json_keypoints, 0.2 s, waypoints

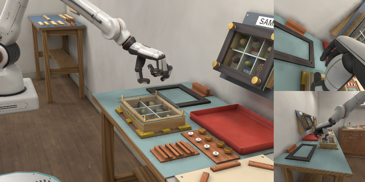R 650 -351 103, 12 -19 -97, 92 -35 18, 25, tips 23 34 154, 23 99 156, 8 61 106, -14 57 94, -30 55 85. Base. Camera 44 -1599 555, 36 87 -33, 92 -38 1
{"arm": {"points": [635.7, -327.6, 220.2, 629.5, -342.6, 99.1, 670.8, -358.6, 107.4], "thumb": [23.0, 34.0, 154.5], "index": [23.5, 99.3, 156.3], "middle": [8.5, 61.5, 105.8], "ring": [-14.0, 57.3, 93.9], "little": [-30.2, 55.2, 84.6]}, "base": [0.0, 0.0, 0.000]}

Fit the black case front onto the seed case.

{"arm": {"points": [664.0, -316.8, 209.2, 650.9, -326.5, 88.2, 694.2, -338.1, 92.8], "thumb": [23.5, 33.9, 154.2], "index": [23.3, 99.2, 156.5], "ring": [-14.1, 57.4, 94.0], "little": [-30.3, 56.0, 84.0]}, "base": [-0.1, -0.1, 0.000]}
